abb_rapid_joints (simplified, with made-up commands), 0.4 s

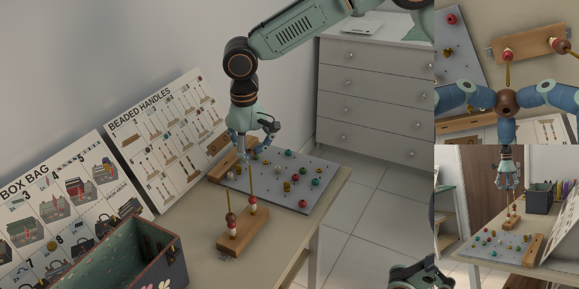R joints -16 25 87 -3 61 -15, 505 142 1023, -1 -1 -100, 85 53 -1, 21, tips 0 -19 132, 17 9 132, -16 9 132. Torso joints 270. Base. Camera 232 906 1610, 35 -75 -56, -93 -36 -10
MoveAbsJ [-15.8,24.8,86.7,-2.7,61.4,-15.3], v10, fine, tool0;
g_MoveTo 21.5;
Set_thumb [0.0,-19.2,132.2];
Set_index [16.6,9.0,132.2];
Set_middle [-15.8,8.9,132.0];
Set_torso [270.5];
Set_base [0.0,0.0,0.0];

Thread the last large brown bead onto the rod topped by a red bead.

MoveAbsJ [-15.9,25.4,86.9,-2.5,60.6,-15.3], v20, fine, tool0;
g_MoveTo 6.5;
Set_thumb [0.0,-17.7,131.3];
Set_index [14.3,8.0,131.1];
Set_middle [-13.2,7.4,130.8];
